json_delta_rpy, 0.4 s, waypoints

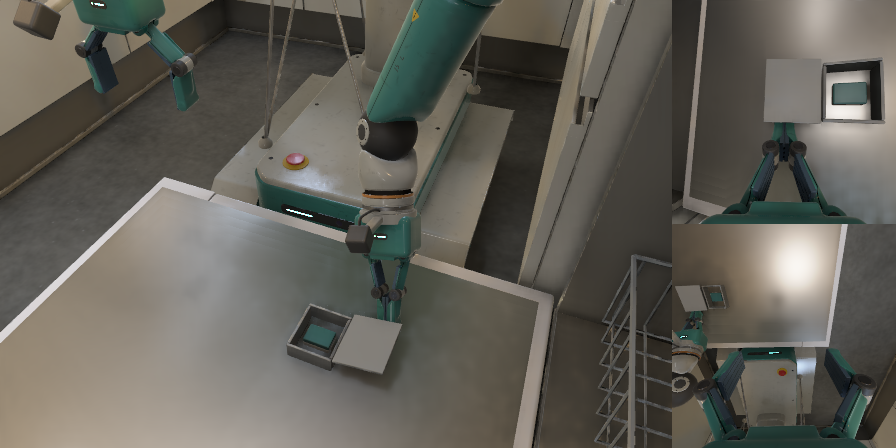R 489 -100 277, 0 0 -100, 0 -100 0, 96. L 484 190 20, 50 22 -84, 0 -97 -25, 0. Camera 885 298 564, -67 -30 -68, -39 92 -2

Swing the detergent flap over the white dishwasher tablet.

{"right": {"position": {"x": 0.0, "y": 0.0, "z": -0.1}}, "left": {"position": {"x": 5.6, "y": -2.8, "z": 16.7}, "rotation": {"roll": -0.5, "pitch": -0.2, "yaw": 0.0}}}
